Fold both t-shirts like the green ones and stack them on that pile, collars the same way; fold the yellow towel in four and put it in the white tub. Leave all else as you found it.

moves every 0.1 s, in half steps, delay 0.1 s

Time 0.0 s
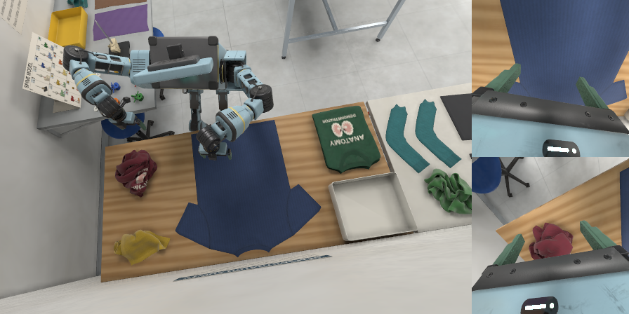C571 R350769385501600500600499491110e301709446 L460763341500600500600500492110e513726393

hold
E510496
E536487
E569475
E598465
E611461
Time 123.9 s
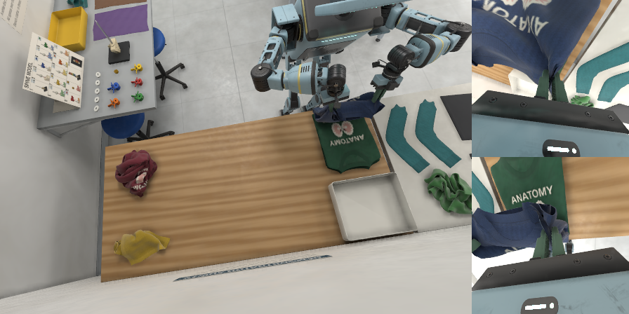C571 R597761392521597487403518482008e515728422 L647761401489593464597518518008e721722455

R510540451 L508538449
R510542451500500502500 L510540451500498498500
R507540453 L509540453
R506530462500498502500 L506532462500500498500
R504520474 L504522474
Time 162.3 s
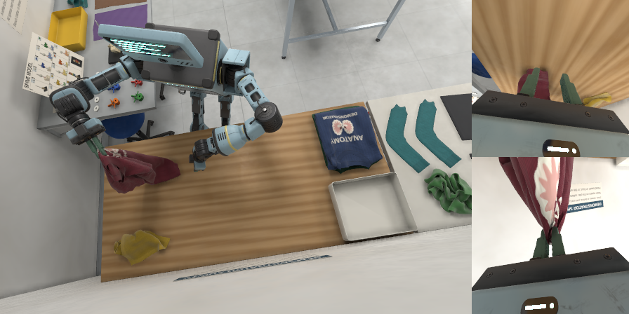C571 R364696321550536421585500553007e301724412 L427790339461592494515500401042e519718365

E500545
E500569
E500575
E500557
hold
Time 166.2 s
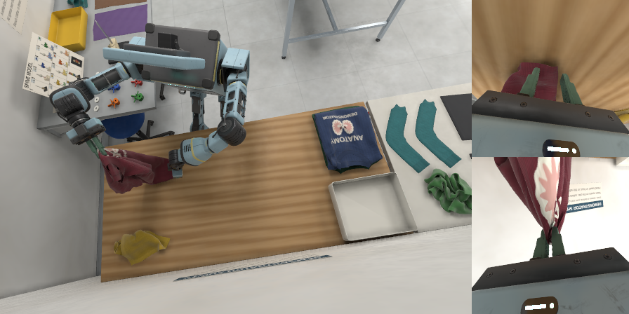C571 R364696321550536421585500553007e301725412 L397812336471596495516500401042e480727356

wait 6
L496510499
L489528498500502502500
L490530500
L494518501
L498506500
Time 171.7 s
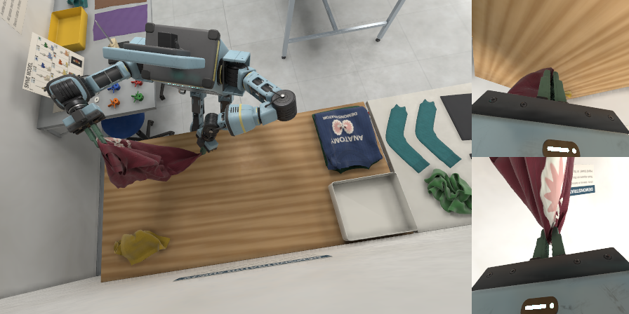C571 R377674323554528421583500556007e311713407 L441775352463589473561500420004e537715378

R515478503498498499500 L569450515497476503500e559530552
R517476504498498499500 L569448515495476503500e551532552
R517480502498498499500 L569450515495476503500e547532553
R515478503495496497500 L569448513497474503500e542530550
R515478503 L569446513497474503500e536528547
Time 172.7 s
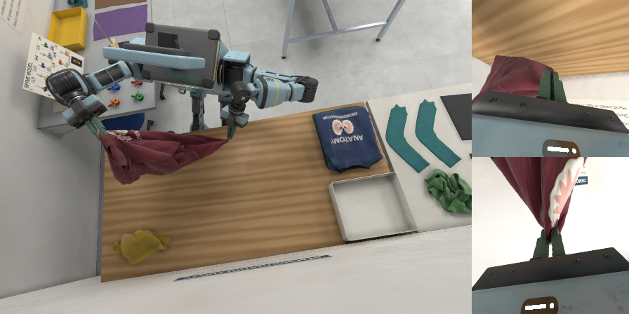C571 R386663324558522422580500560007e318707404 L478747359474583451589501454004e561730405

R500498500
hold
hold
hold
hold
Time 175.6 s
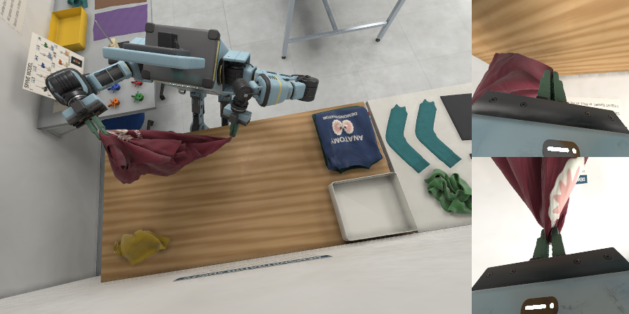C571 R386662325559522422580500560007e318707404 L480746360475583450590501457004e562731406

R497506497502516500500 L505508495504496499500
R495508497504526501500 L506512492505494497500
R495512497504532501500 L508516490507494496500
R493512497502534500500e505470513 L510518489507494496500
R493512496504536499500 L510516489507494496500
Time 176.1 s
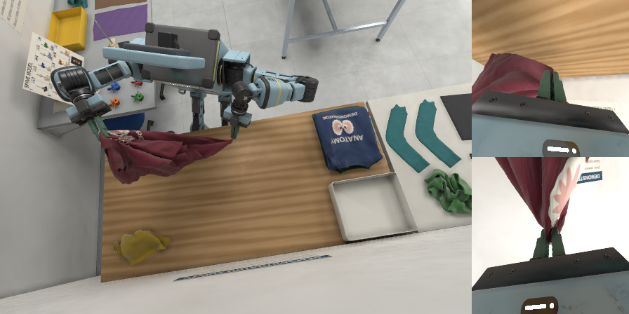C571 R385664324544524414589499545008e318704406 L481748358478585452591501460004e561731405

R493510497504536501500 L510516489507494496500
R493510497504536501500 L510518489508494498500
R491512498504536501500 L509518488508494498500
R494512499504536501500 L508516490507494496500
R494510499504536499500 L508516490509494496500
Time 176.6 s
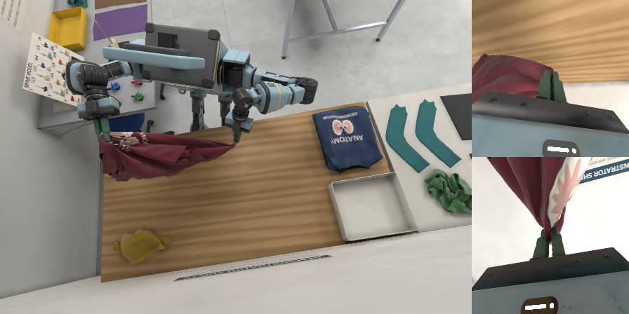C571 R384668323514528405599498514007e323697407 L484753355483589458593501464004e560731404

R494512499504536499500 L510516489509494496500
R492512502504534501500 L510516489507494496500
R492512502504534501500e541474501 L508516490507492496500
R492510502504536501500 L508516490508492498500
R493510504502536501500 L510516489508494498500
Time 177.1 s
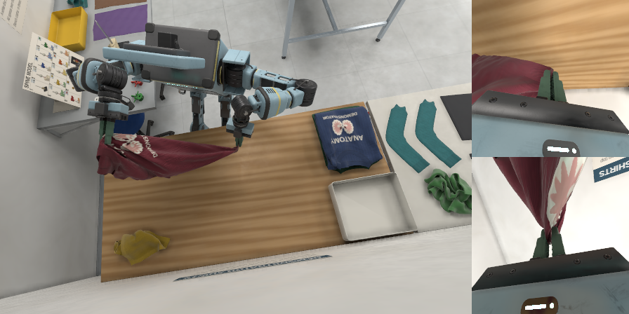C571 R382671323483533407598498481007e333691407 L486757352488593464595500470004e559731401

R495512503502536501500 L510516489507494496500
R495512503504534499500 L508516490507494496500
R497508503504528499500 L506514492505496497500
R497506503502520501500 L505508495504498499500
L501504498502498500500
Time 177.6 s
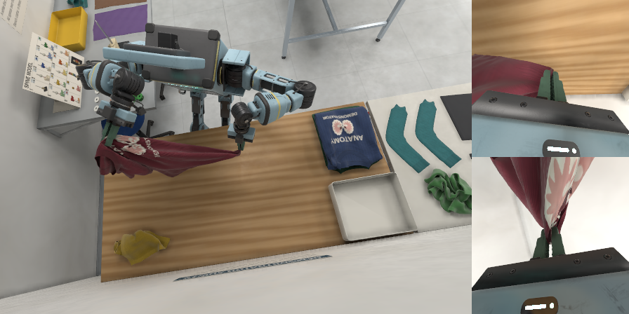C571 R380674323455536418588499452007e346687405 L488762349492595470597500475004e558732399

R499500502500504500500
hold
hold
hold
hold
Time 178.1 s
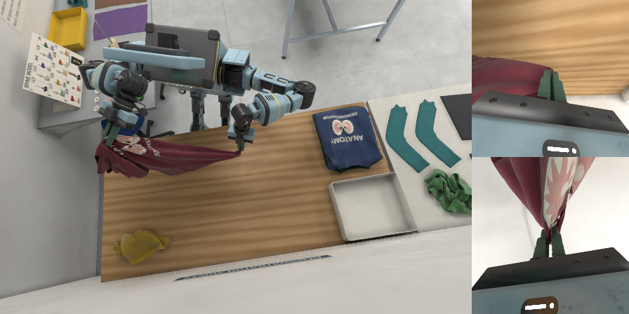C571 R380675324451536420585500448007e348687405 L488762349493595471597500476004e558732399

hold
hold
hold
hold
hold
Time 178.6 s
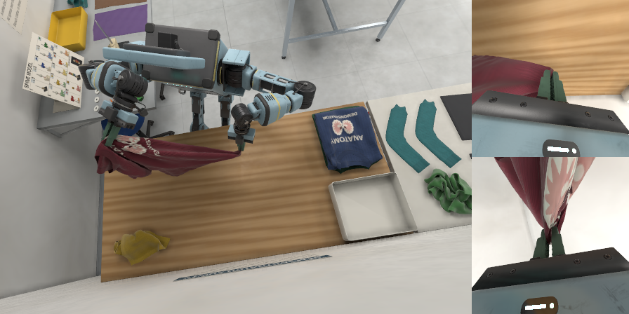C571 R380675324452536420585500448007e348687405 L488762349493595471597500476004e558732399

hold
hold
hold
hold
hold
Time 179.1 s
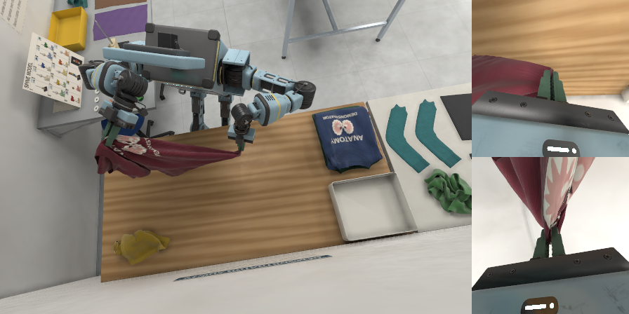C571 R380675324452536420585500448007e348687405 L488762349493595471597500476004e558732399

R497514513500496500500 L500512508504498499500
R494532528500490500500 L499526515506494499500
R494550528500486500500e440516506 L498538519508492498500
R498562519502484500500e443522503 L498544519508492498500
R505568495504486499500 L501550514508492498500
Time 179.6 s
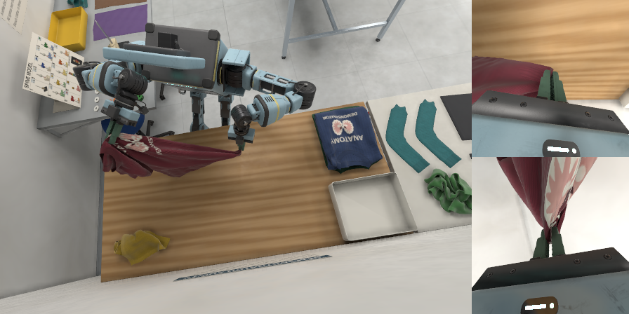C571 R380681328457536417589500454007e339689405 L488767352494596474598500479004e558733399

R512568473506488499500 L502554508508494498500
R518566455506488499500 L503552503506494499500
R519568450504488499500 L505546503506494499500
R520568454504490499500e501536477 L505538505504496499500
R519566459504490499500e502532481 L503532503502496501500
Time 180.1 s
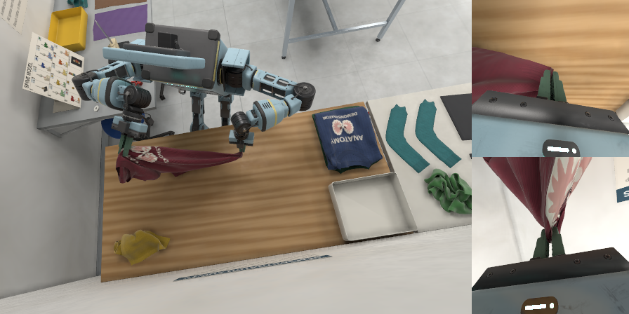C571 R383700321468540414594500465007e334699400 L489781354497598480599500485004e559736399

R522566462504488499500e500534482 L503528503502496500500
R522568464502488500500e500536482 L503524503504496499500
R522568464502488500500 L503522503
R524568464504488499500 L503522503502498500500
R527566465502488500500 L503518503502496500500
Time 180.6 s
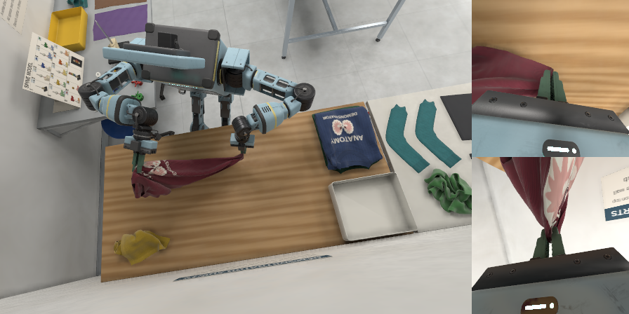C571 R388719310477543413597500475007e335709394 L489788355498599483599500488004e559738400

R525568465502488500500 L502518501504496499500
R523570466502488500500e505536487 L502518501
R525568465502488500500e509532488 L500518502502498501500
R525566467504488499500e509538488 L501516504502496501500
R525568467504488501500e511540487 L503516503504496499500
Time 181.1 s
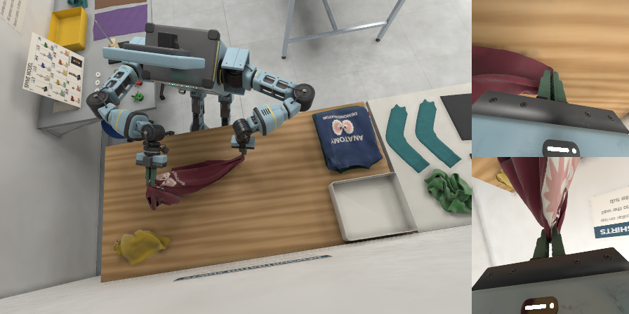C571 R395737300487545412599500485007e338719390 L490794356498599485599500490004e559739400

R525568467502488501500e516538488 L501516504
R525568467502488500500e518540488 L500516502502496500500
R526570469504486499500e514540491 L501516504502496500500
R526568469502486500500e520538489 L500514502504498499500
R526570469502488500500e522542491 L501514504504498501500
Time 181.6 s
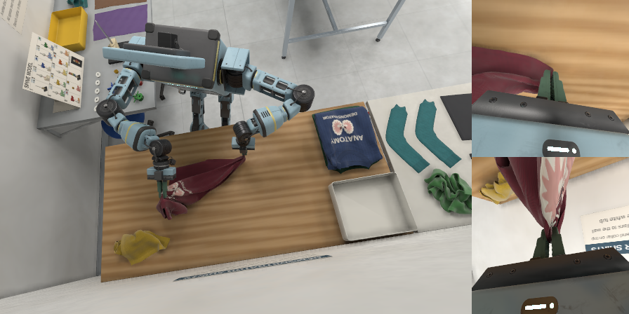C571 R402756292497548412600500496007e343730386 L490798357499599488600500493004e559740399

R526570471504488499500e525540492 L500512502502496501500
R525570474504488501500e525540494 L500512502502496500500
R527570473504488501500e532538495 L500512500
R527574475506486501500e532538497 L500512500
R526568478506486501500e534534496 L500510500
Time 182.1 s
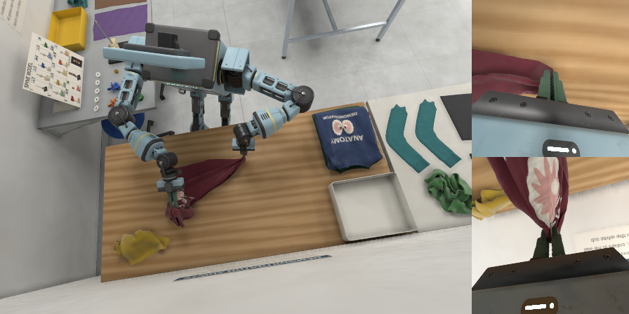C571 R409776284506551414600500507007e350741384 L490802357500600491600500495004e558740398

R521554483504490501500e531528499 L500508500
R516538488502494500500e523520501 L500506500
R507518494502496500500
R502506500
hold
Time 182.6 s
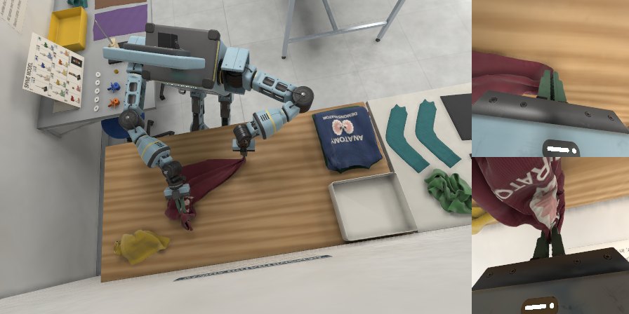C571 R414789279513554417599500515007e358748383 L490804357500600490600500495004e558741398

hold
hold
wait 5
R500500500500498500539
hold
hold
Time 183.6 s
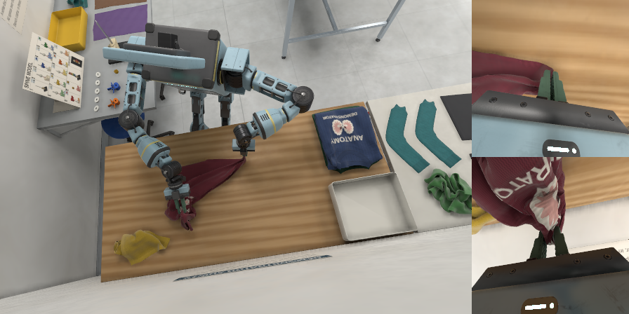C571 R414788279513554417599500516022e358747383 L490803357500600490600500495004e558741398

hold
hold
hold
hold
hold
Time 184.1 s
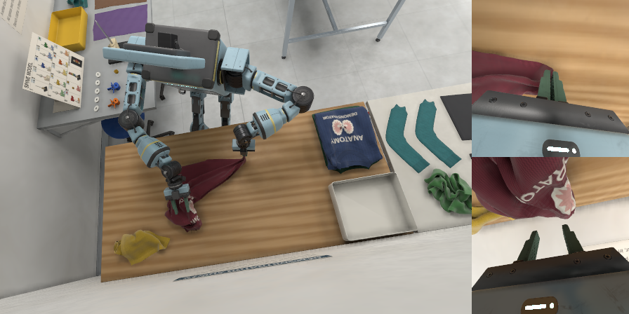C571 R414788280514554417599500516046e357747383 L490803357500600490600500495004e558741398

hold
R496484507
R492466518502502500500
R484460537510502500500
R476468557519504502500
R467476571526504504500
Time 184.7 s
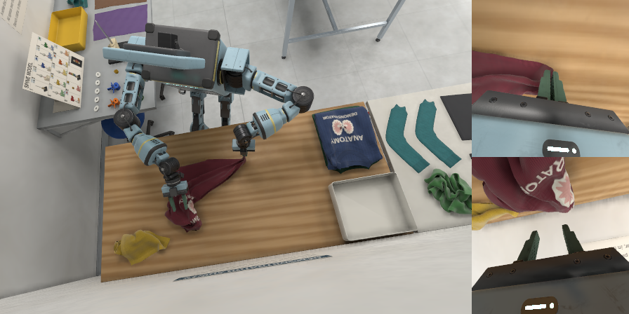C571 R412783284513557419599500515046e352744384 L490803357500600490600500495004e558741398

R462484583528504504500e440458514
R459490588530506503500
R459498590530506503500
R462510591530506503500
R462522591530508503500e453486519
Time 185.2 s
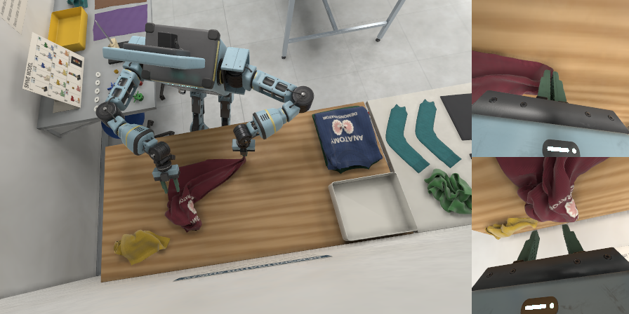C571 R402778306508575434599499511046e336734387 L490803357500600490600500495004e558741398

R464534591529508501500
R464542591529508501500
R468550583529508501500
R474556574529508501500
R483566557525508502500
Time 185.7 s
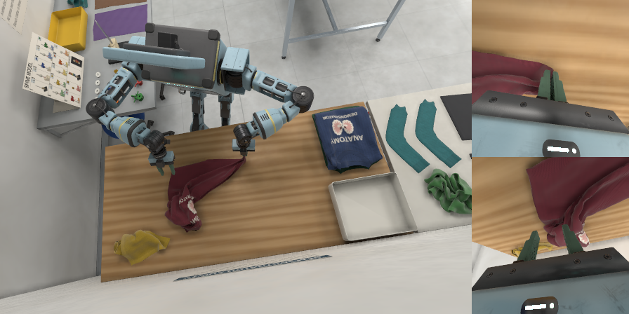C571 R393787330503589455600499504046e325735392 L490803357500600490600500495004e558741398

R489572542519510502500e496526501
R494564528513508501500
R497550515508506500500
R499530506504504499500
R500510502
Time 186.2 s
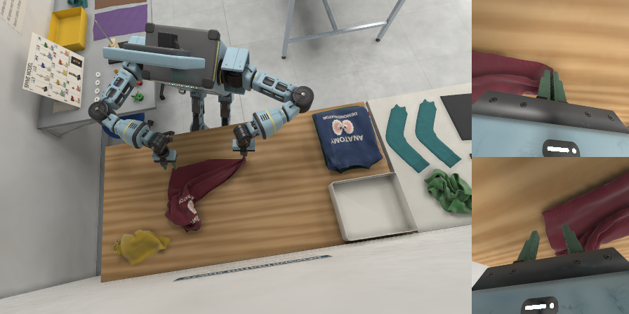C571 R390804340499595470600500496046e323742393 L490803357500600490600500495004e558741398

hold
hold
R501532498
R503558497
R504544499
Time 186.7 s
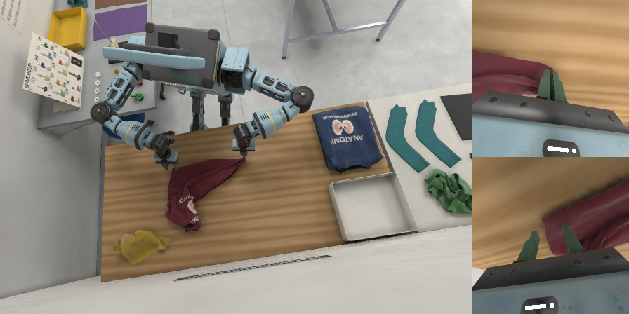C571 R390810340499596471600500495046e324744392 L490803357500600490600500495004e558741398

R502512500
R500500500
hold
R500502498
R501510498
R501518498
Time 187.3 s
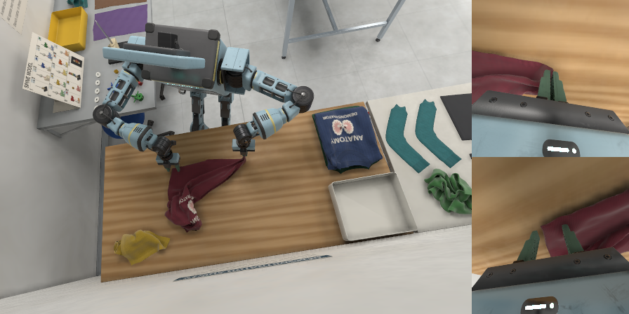C571 R390814340499596470600500495046e324748392 L490803357500600490600500495004e558741398

R500516498500500502500
R500510498
hold
hold
hold
hold
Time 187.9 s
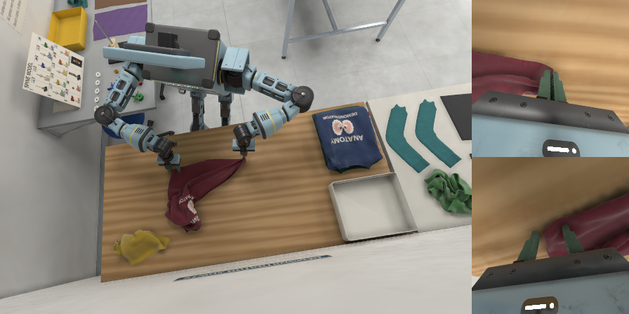C571 R391816340499595470600500496046e325749392 L490803357500600490600500495004e558741398

R498506500
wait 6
R502506500500500500460
R506506499500500500460
R506504501500500502460
R506504501500502502490
R508506500500500502493
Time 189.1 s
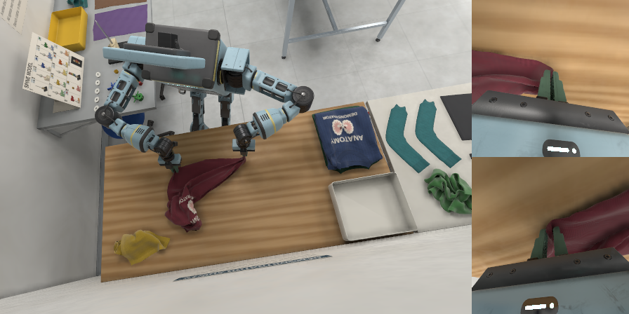C571 R392816340499595470600500496006e326749392 L490804357500600490600500495004e558741398

R508506500
R508506500
R510506500
R508506500
hold
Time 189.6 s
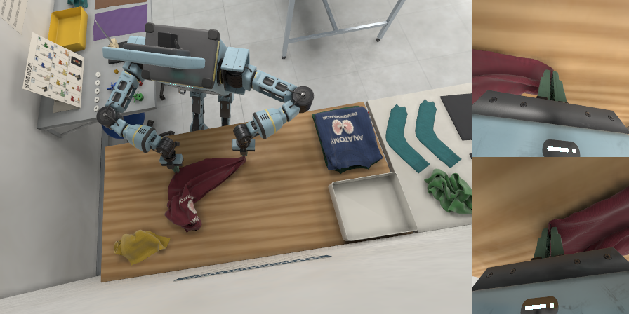C571 R394816339498595470600500496005e328750391 L490803357500600490600500495004e558741398

hold
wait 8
R495482503498502500500 L489484490496502501500
R487456507496502499500 L479466480492504502500
R478426509494502499500 L467446473490504500500e485476471
R470408511492502500500 L461432466486506501500
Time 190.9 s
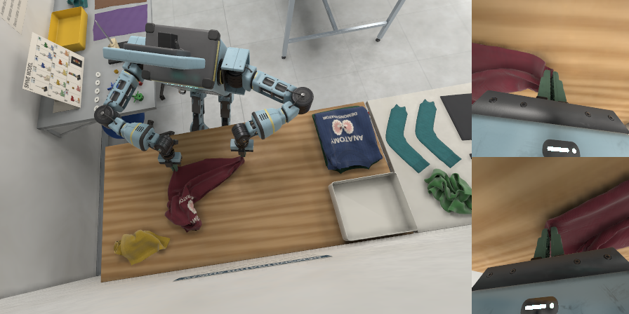C571 R393810340498595468600500494005e326748391 L487799354499599487600500493004e557740397

R467400510490502500500e467444518 L459424464484508502500
R467400508490502500500e466442522 L459424466484508502500
R468400503488504501500e469446524 L461420466480506503500
R465400498484504502500e471450525 L462418468476504503500
R464400496480502503500e471454527 L462416470474504504500
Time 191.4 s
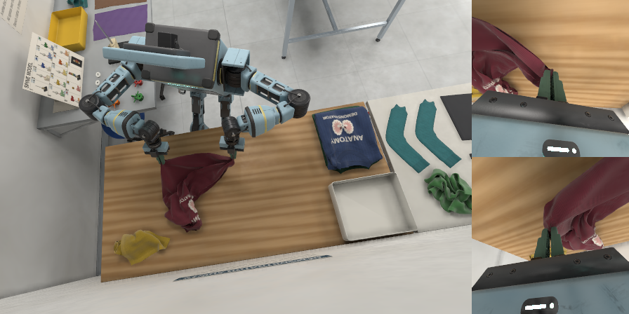C571 R384782342497591458600500492005e317733397 L476778345496596471599500487004e551732388

R462398496480502503500e470454530 L463412472472504504500
R462400496480502503500e473454533 L463408472473504506500
R462400496480502503500 L465406471473504506500
R462402496480502503500 L467408473474504504500
R462398496480502503500 L465404475472504504500
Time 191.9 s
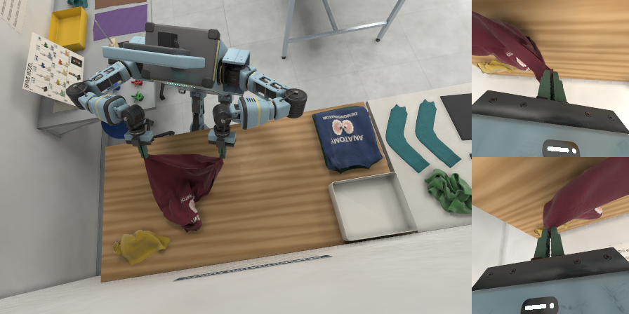C571 R373755341494581442600500490005e309721405 L467753337490585448599501483004e546723384

R462400496480504503500e479462536 L465402475472504504500
R462398496480504503500 L467400475472504504500
R464398496480502503500 L471400474474504504500e478466493
R466398494480502503500 L471400472475506506500e479462499
R468398493478502503500 L470400470475506506500e477464497
